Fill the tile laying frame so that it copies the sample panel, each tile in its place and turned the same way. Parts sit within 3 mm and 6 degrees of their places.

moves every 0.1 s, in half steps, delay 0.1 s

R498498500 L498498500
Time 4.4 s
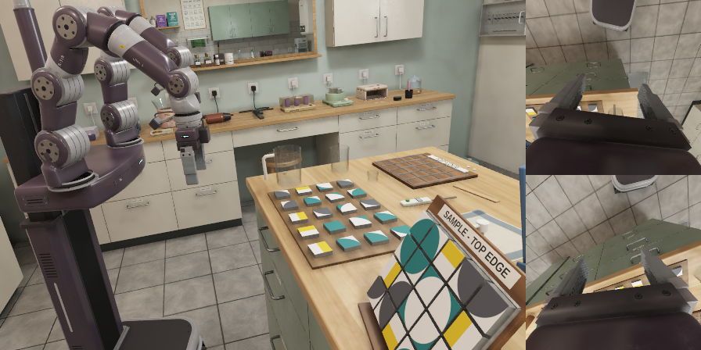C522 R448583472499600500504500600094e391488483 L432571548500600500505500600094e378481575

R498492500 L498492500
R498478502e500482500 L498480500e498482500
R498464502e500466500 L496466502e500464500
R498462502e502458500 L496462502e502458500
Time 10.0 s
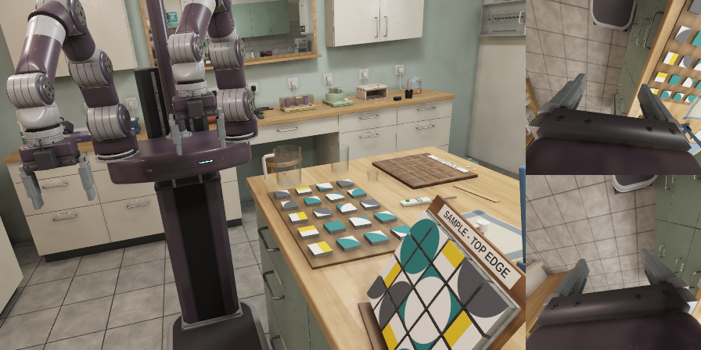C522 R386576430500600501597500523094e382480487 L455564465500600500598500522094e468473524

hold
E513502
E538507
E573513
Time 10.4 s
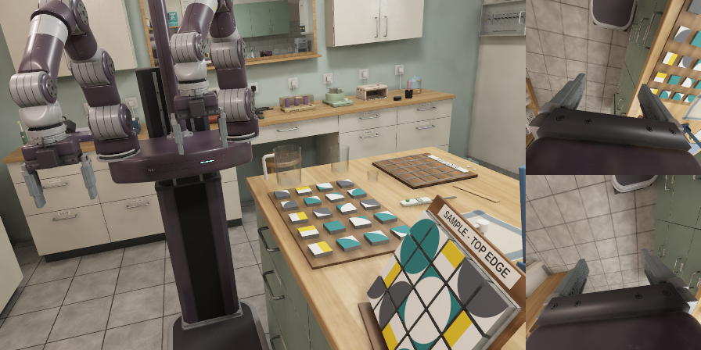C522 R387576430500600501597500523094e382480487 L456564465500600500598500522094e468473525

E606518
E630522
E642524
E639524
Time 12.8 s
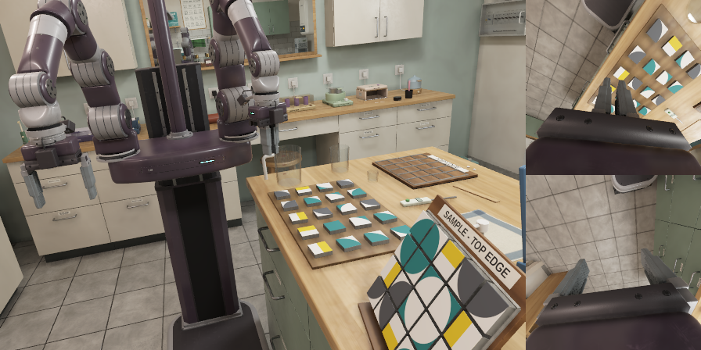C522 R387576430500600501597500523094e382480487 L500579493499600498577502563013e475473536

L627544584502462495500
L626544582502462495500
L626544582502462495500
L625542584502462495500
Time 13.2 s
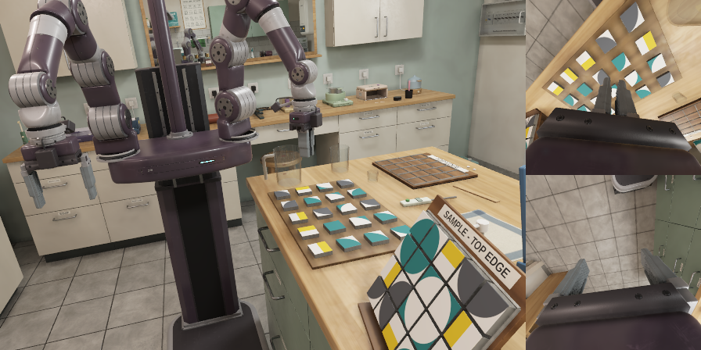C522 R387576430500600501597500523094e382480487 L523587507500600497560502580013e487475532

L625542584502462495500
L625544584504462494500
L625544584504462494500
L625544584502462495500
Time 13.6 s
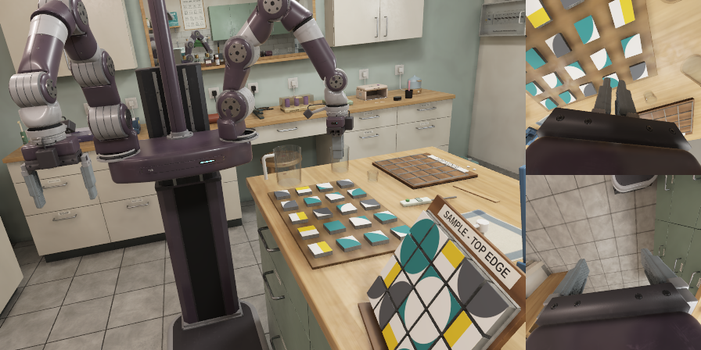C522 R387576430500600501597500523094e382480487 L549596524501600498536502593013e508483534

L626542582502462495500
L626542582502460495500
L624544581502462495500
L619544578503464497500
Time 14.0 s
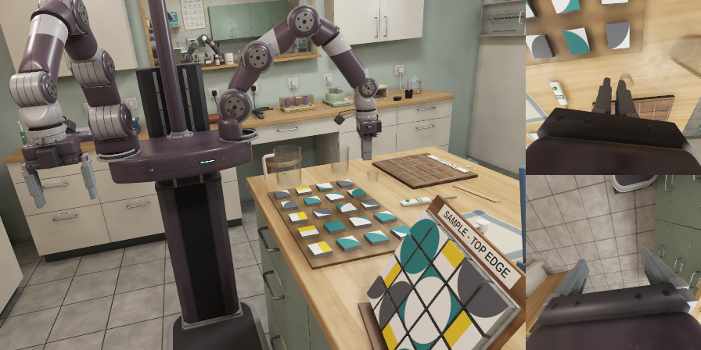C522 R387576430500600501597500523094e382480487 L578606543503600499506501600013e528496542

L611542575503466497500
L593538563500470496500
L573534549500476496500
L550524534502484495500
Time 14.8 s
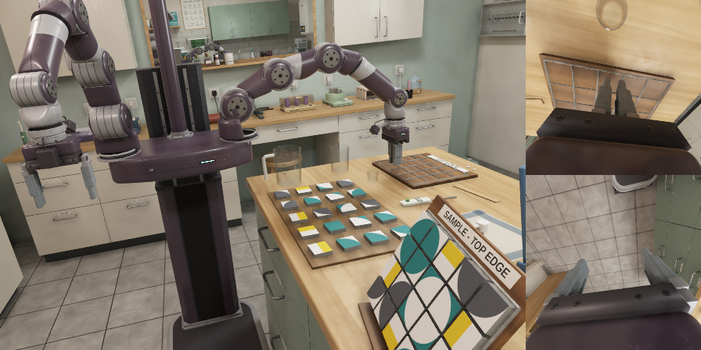C522 R387576430500600501597500523094e382480487 L606619561504600501477500597013e546523552

hold
hold
hold
hold
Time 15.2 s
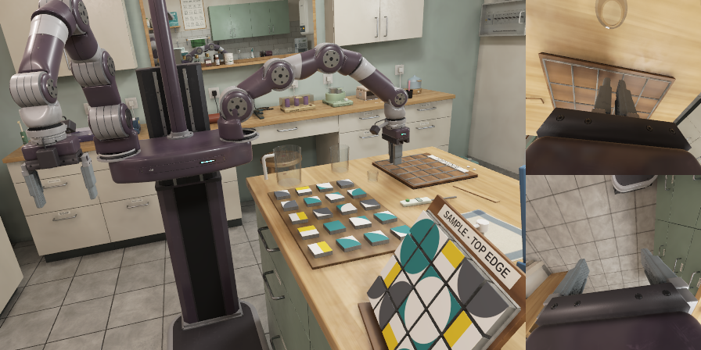C522 R387576430500600501597500523094e382480487 L606619561505600501477500597013e546524552

hold
L496496500
hold
hold
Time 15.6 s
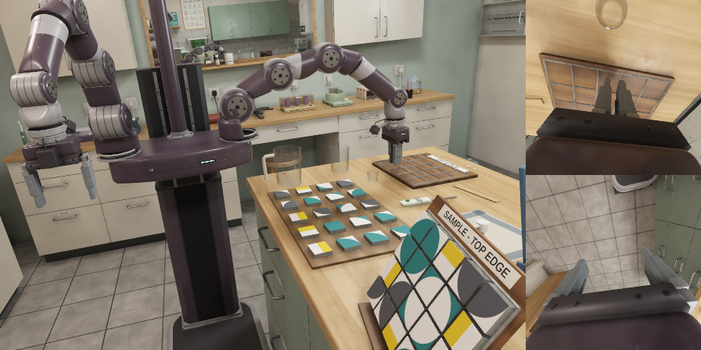C522 R387576430500600501597500523094e382480487 L606618561505600501477500597013e546523552

hold
L506508498
L514520497
L511524496
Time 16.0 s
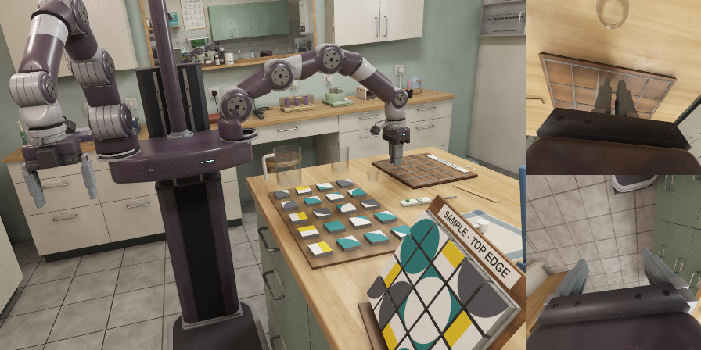C522 R387576430500600501597500523094e382480487 L607620560505600501477500597013e546524552

L506522498
L500518500
L498514501
L496510501
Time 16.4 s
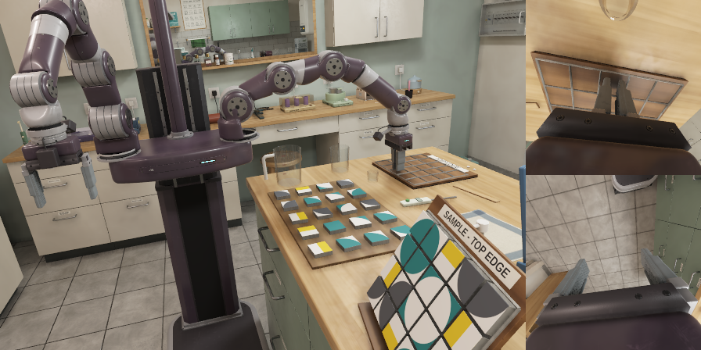C522 R387576430500600501597500523094e382480487 L608625560504600501477500597013e548529552

L498506501
hold
hold
hold
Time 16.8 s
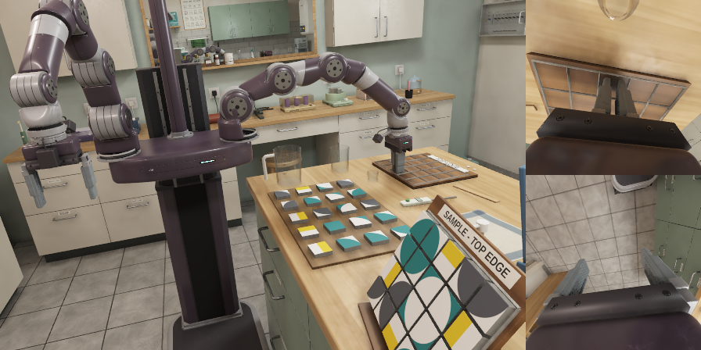C522 R387576430500600501597500523094e382480487 L608626560505600501477500597013e548531552

L496498500
L491502499
L489504500
L489504500
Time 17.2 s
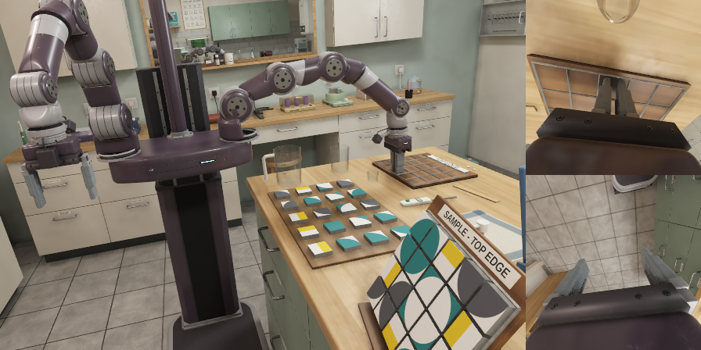C522 R387576430500600501597500523094e382480487 L607626560505600501477500597013e548530552

L487506499
L484506498
L477506496
L470506495
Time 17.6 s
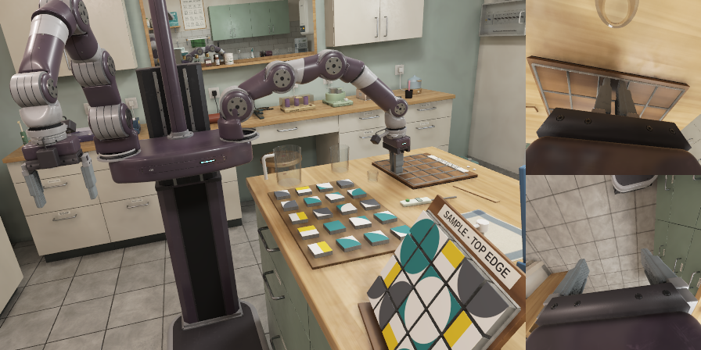C522 R387576430500600501597500523094e382480487 L607626560506600501477500597013e548529552

L465504492
L463506493
L463506493
L463506493
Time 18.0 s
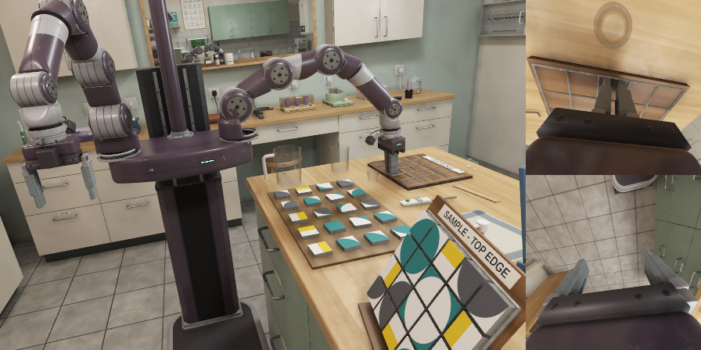C522 R387576430500600501597500523094e382480487 L601626558506600501477500597013e546525551

L467506493
L474506495
L481506496
L487506499
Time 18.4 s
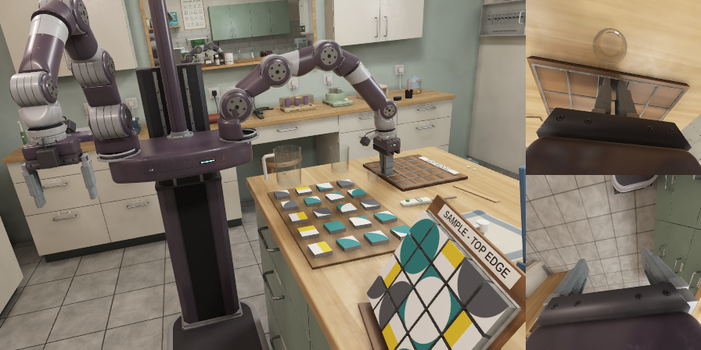C522 R387576430500600501597500523094e382480487 L597626557506600501477500597013e544521551

hold
hold
L494498500
L496486501498500505500
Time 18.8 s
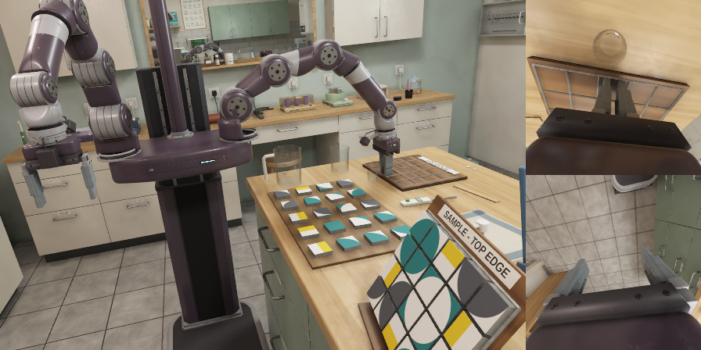C522 R387576430500600501597500523094e382480487 L597626557506600501477500597014e544521551

L500468500
L504458494
L507466469
L509480441
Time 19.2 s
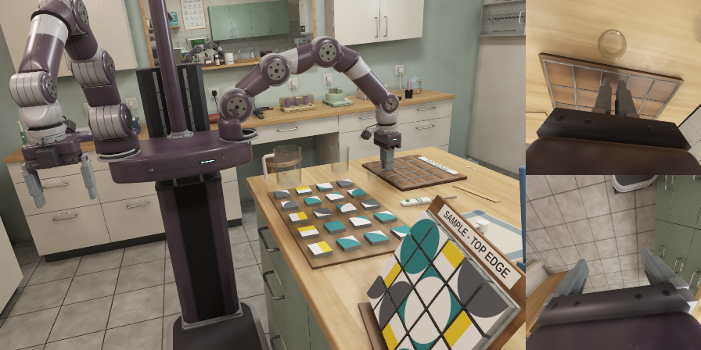C522 R387576430500600501597500523094e382480487 L597621556504600500477500597013e543519550

L500490401502500499500
L483496374501500497540
L457496367501502497540
L434496373499502498536
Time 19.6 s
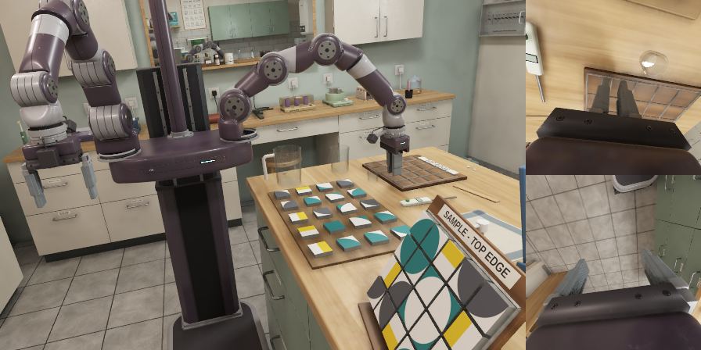C522 R388576430500600501597500523094e382480487 L597619534505600502477500597034e542516539

L411496387499500498500
L396496399499500498500
L382496413499502498500
L373498423499502498500
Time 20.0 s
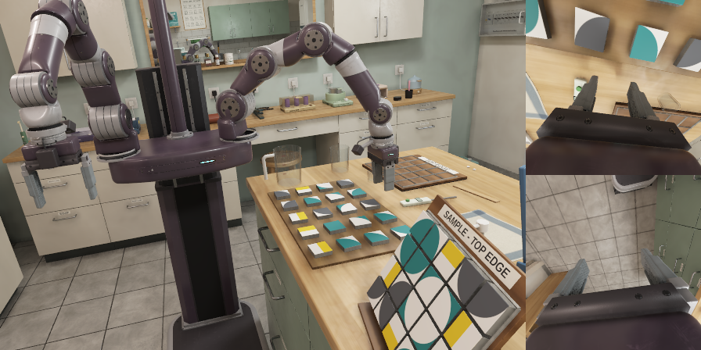C522 R387576430500600501597500523094e382480487 L578619511507600502478499598054e534508524

L372502432499500498500
L383506442
L411508459498500501500
L440506474
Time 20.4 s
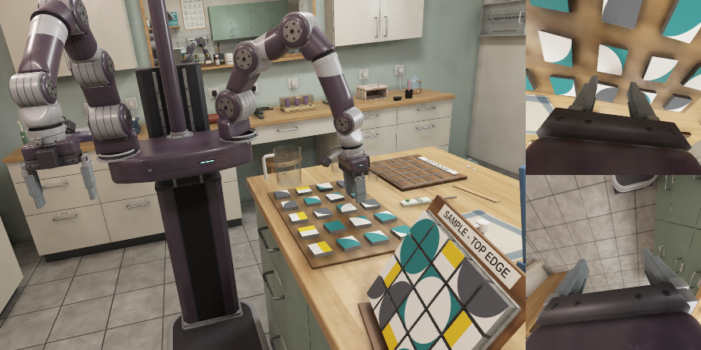C522 R387576430500600501597500523094e382480487 L554620497509600503478500598054e522502513

L468504489
L486504497
L496502501500500500500
hold
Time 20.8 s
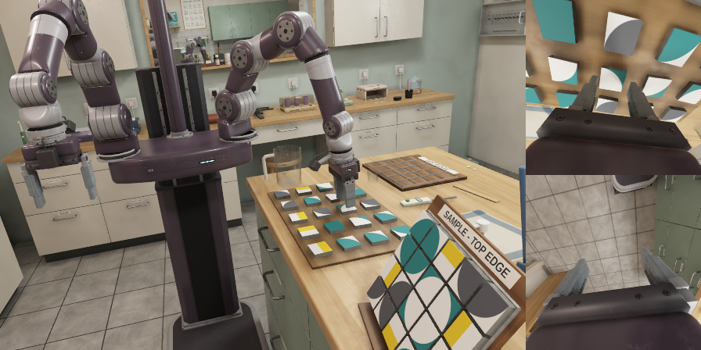C522 R387576430500600501597500523094e382480487 L548621495509600502478500598054e519501510

hold
hold
hold
hold
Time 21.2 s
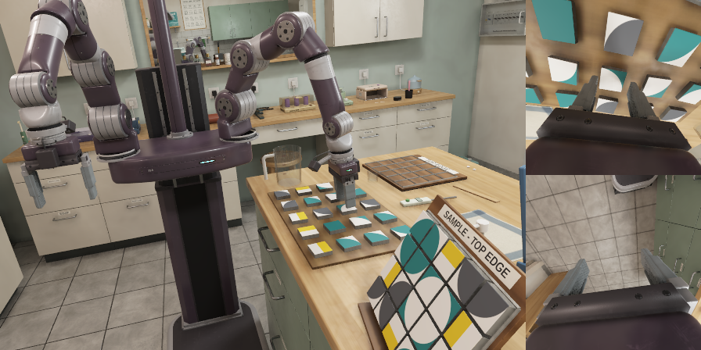C522 R387576430500600501597500523094e382480487 L548621495509600502478500598054e519501510

L499498503
hold
L499498503
hold
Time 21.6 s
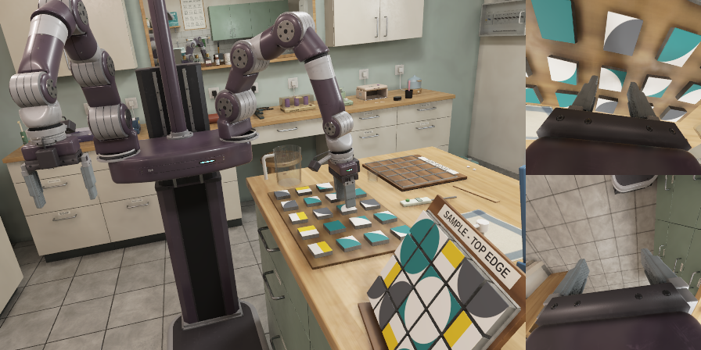C522 R387576430500600501597500523094e382480487 L548621495509600502478500598054e519501510

hold
L499516498
L500532496
L499528498
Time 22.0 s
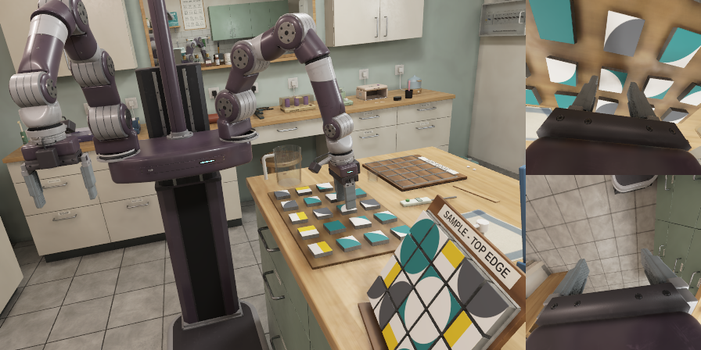C522 R387576430500600501597500523094e382480487 L548623494509600502478500598054e519502510

L500512500498500501485
hold
hold
hold
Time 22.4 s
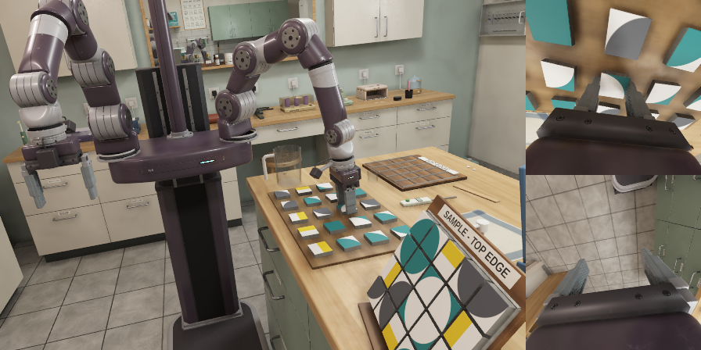C522 R387576430500600501597500523094e382480487 L549626494508600502478500598046e521505509

L498496501
L498486501499500498493
L501474504499500498504
L517468515500500500500
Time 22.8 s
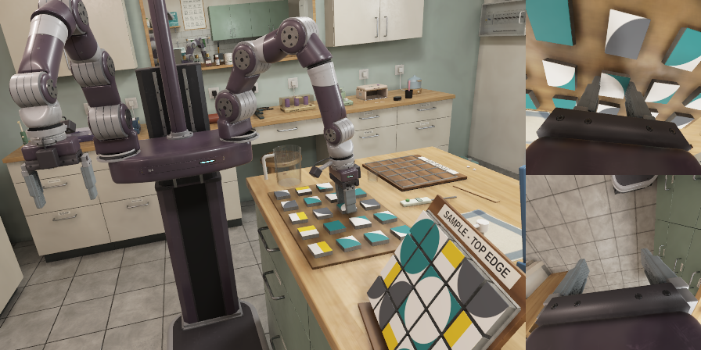C522 R387576430500600501597500523094e382480487 L549625494509600501478501598045e521505509

L539468530
L575474555
L605482577
L621488595
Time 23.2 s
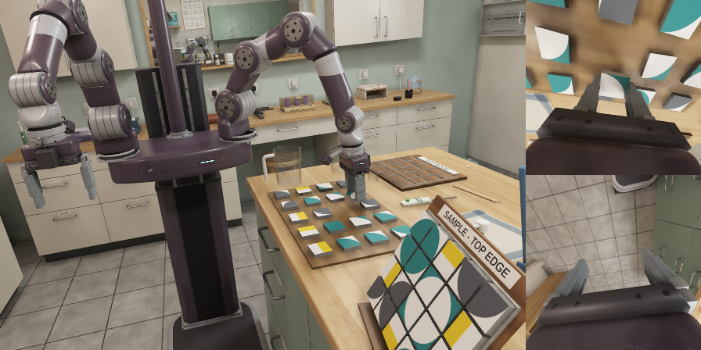C522 R387576430500600501597500523094e382480487 L560619502508600501478501598045e523501515

L625492606
L622496614
L616498620
L607498626501498497500
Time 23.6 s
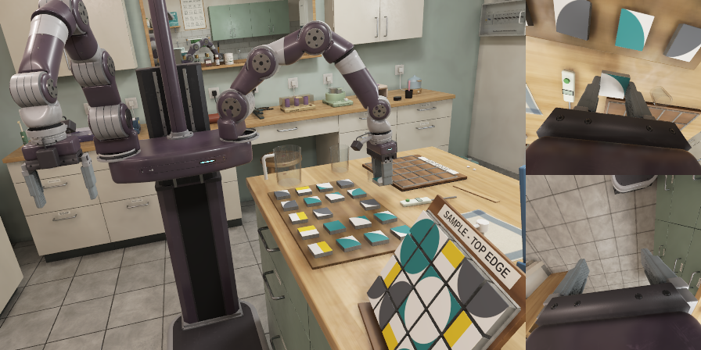C522 R387576430500600501597500523094e382480487 L583618521508600501478501598045e535507529

L600500631
L588504627
L575506617
L554506589
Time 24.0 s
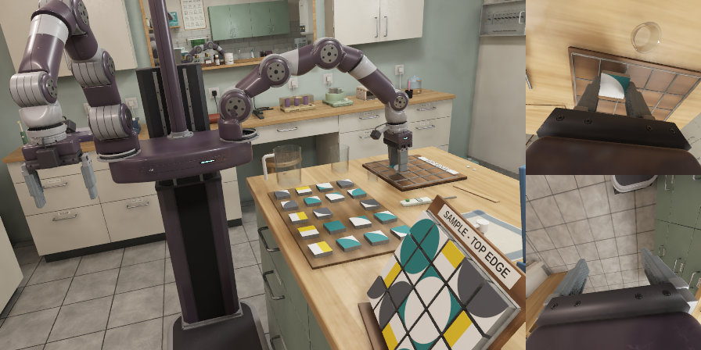C522 R387576430500600501597500523094e382480487 L606619550508600501478501597045e544519545

L535506557
L517504528
L504502511
hold
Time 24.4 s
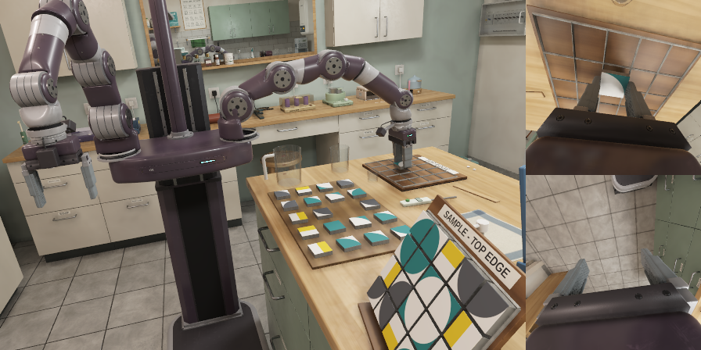C522 R387576430500600501597500523094e382480487 L612620560508600501477501597045e548529552

L498498501
hold
hold
L498498501
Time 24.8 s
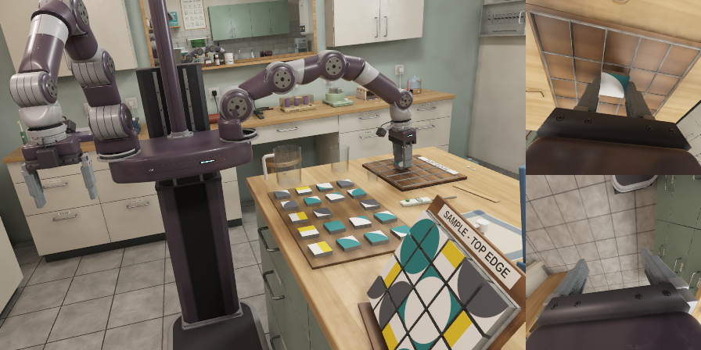C522 R387576430500600501597500523094e382480487 L612620561509600502477500597045e548529552

hold
L497498499
hold
hold
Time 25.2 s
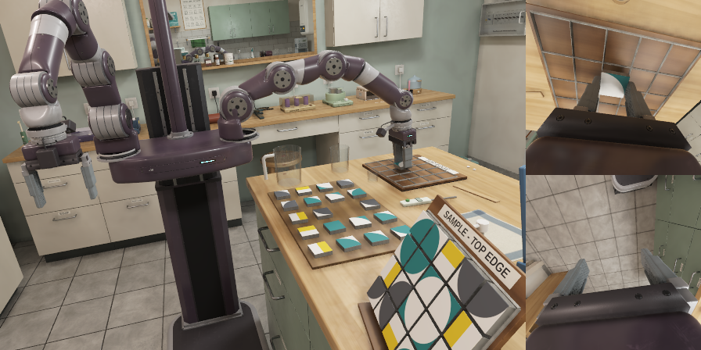C522 R387576430500600501597500523094e382480487 L612620560509600502477500597045e548529552

hold
L497512503502498499500
L497524503
L496522501
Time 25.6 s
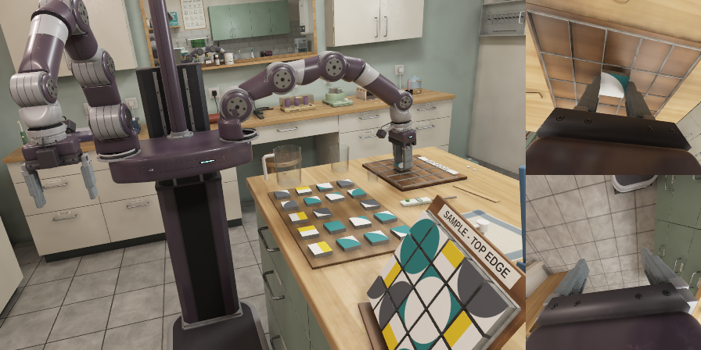C522 R387576430500600501597500523094e382480487 L612622561509600502477500597045e548530552

L498512501499500498510
L498508501500500500509
hold
hold
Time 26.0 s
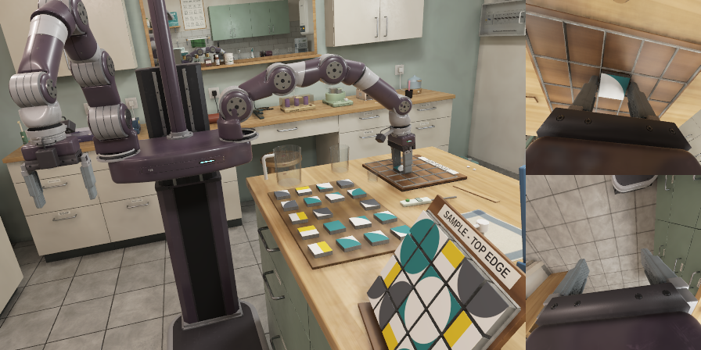C522 R387576430500600501597500523094e382480487 L612625561509600502477500597054e548532552

L496494501
L496482501
L495470498499502498500
L485468484500512500500
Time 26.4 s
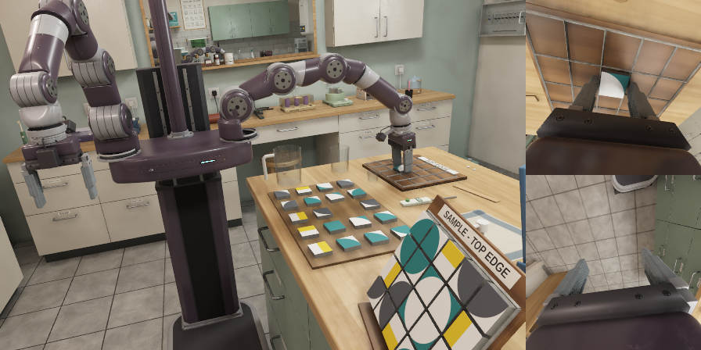C522 R387576430500600501597500523094e382480487 L612623561509600503477500597054e548531552

L469472465499526503500
L446480433499550503500
L427486406499570503500
L411490389501582502500
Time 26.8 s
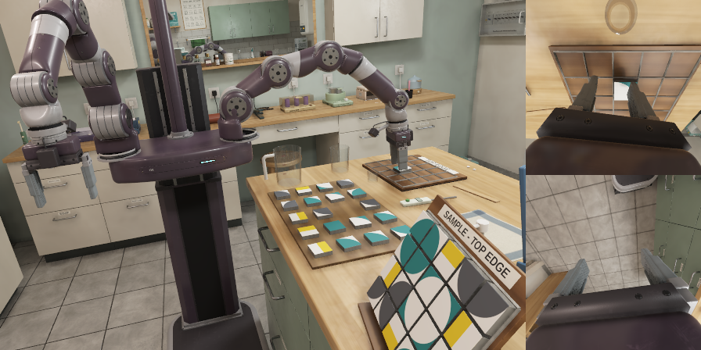C522 R387575430500600501597500523094e382480487 L607619553509600500496500600054e545522548

L407494382501590502500
L403496379500592504500
L403498379500592506500
L402498380501592504500
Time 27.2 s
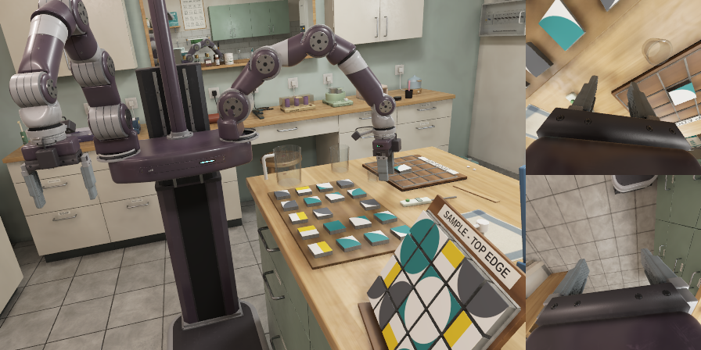C522 R387576430500600501597500523094e382480487 L586618526506600496562499579054e537510536

L402498380501592504500
L402498381501592504500
L404498381501592502500
L404498381501592502500
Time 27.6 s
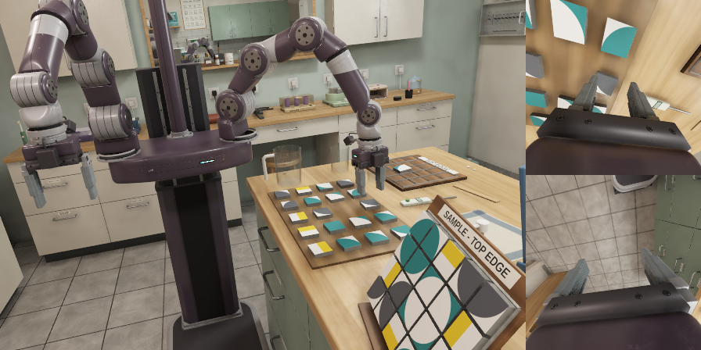C522 R387576430500600501597500523094e382480487 L566618501502600497597499524054e529505520

L404498381501592502500
L404500381501592502500
L404500381501592502500
L404500381501592502500
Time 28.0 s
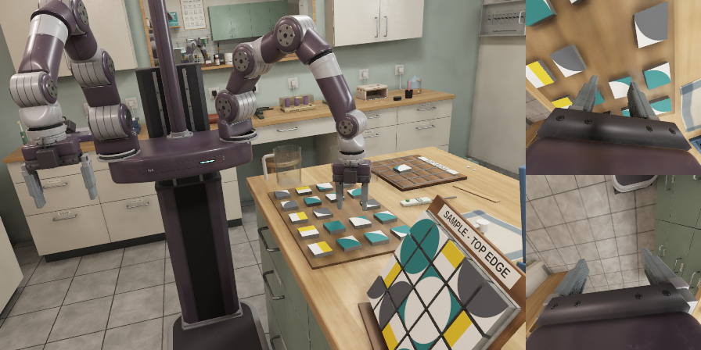C522 R387576430500600501597500523094e382480487 L547618476500600498591499459054e519503505

L404504381500590500500
L412508389500586500500
L421512402500576500500
L441514426498556501500
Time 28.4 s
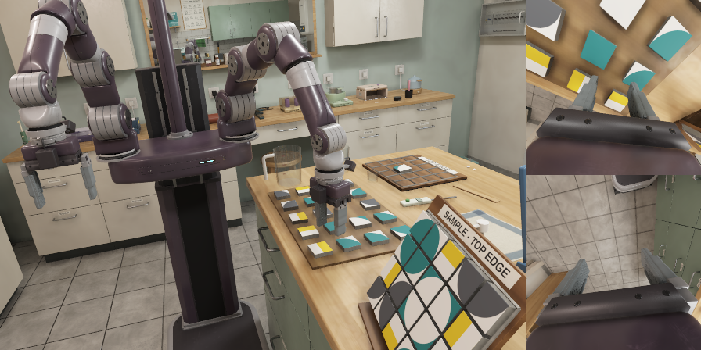C522 R387576430500600501597500523094e382480487 L528619452500600501550501413054e507507490

L461514451498538501500
L482508475498520501500
L493504492
hold
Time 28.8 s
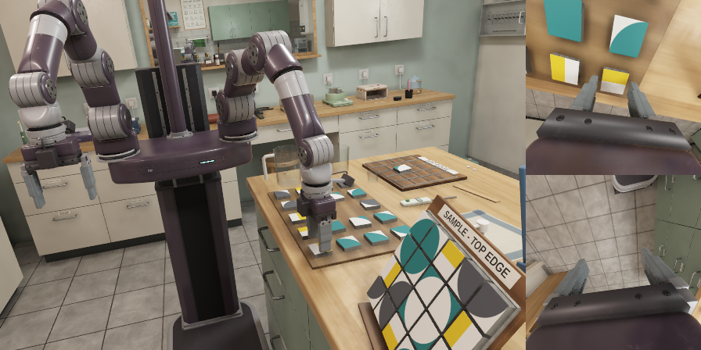C522 R387576430500600501597500523094e382480487 L521622443500600501528501404054e501512483

L498500501
hold
hold
hold
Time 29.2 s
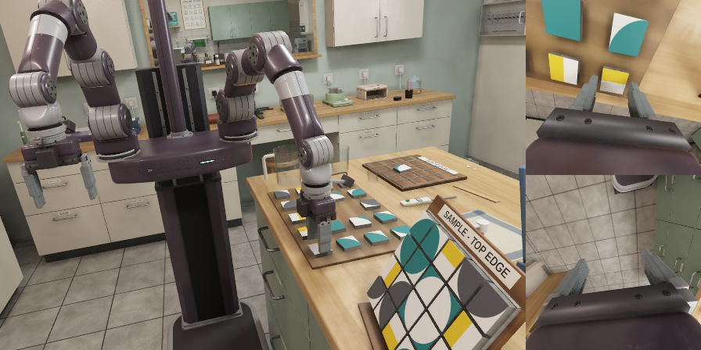C522 R387576430500600501597500523094e382480487 L521622443500600501528501404054e501512483

hold
L501498504
hold
hold
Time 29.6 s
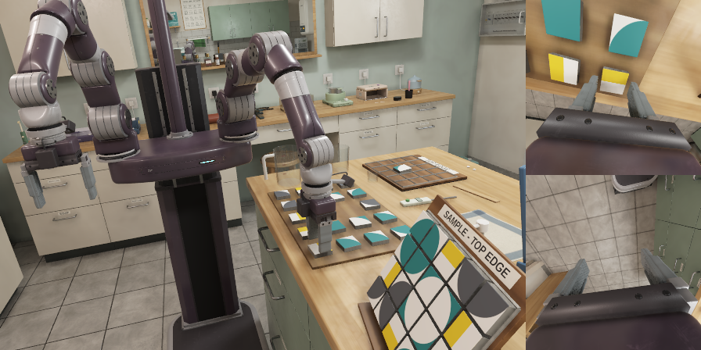C522 R387576430500600501597500523094e382480487 L521622443500600501528501404054e501512483

hold
L501512502497502499500
L503522501
L501520504
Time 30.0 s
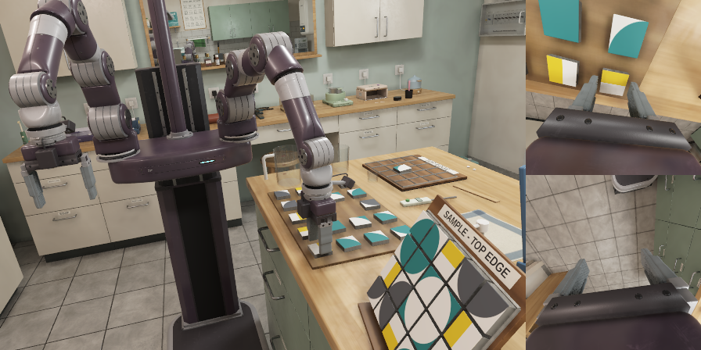C522 R387576430500600501597500523094e382480487 L521624443500600500527500404054e502512483

L501508502500500500484
hold
hold
hold
